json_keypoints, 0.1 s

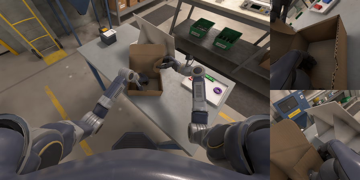R 570 -152 964, 9 91 -41, 100 -10 0, 22, tips 15 28 123, 21 64 125, 4 65 125, -12 68 121, -27 64 109. L 495 -53 817, 0 0 -100, -58 81 0, 61, tips 15 -9 125, 21 -86 125, 4 -85 125, -12 -87 121, -28 -89 109. Base. Head 0 60. Camera 97 -1 1454, 50 0 -87, 0 -100 0
{"right": {"points": [559.0, -260.8, 1013.1, 549.1, -149.7, 964.3, 590.6, -153.8, 964.2], "thumb": [15.1, 28.1, 123.5], "index": [21.3, 64.3, 125.0], "middle": [4.1, 65.5, 124.5], "ring": [-12.4, 68.3, 121.2], "little": [-27.4, 64.4, 109.4]}, "left": {"points": [494.3, -53.9, 937.2, 471.2, -20.6, 817.2, 518.6, -86.4, 817.2], "thumb": [14.7, -9.2, 124.6], "index": [21.0, -86.1, 125.1], "middle": [4.0, -84.6, 125.0], "ring": [-12.1, -87.1, 121.3], "little": [-27.6, -89.0, 109.3]}, "base": [0.0, 0.0, 0.000], "head": [0.001, 1.052]}

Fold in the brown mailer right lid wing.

{"right": {"points": [560.8, -260.0, 1012.2, 556.9, -149.4, 963.5, 586.5, -152.4, 963.4], "thumb": [15.1, 36.7, 122.0], "index": [20.3, 58.7, 124.0], "middle": [4.1, 63.5, 124.5], "ring": [-12.4, 67.6, 120.8], "little": [-26.9, 64.0, 109.4]}, "left": {"points": [492.6, -52.1, 927.5, 468.0, -17.9, 807.6, 516.8, -85.8, 807.4], "thumb": [14.8, -8.1, 124.5], "index": [21.0, -85.9, 125.1], "middle": [4.0, -86.0, 125.1], "ring": [-12.1, -86.7, 121.3], "little": [-27.6, -89.1, 109.5]}}
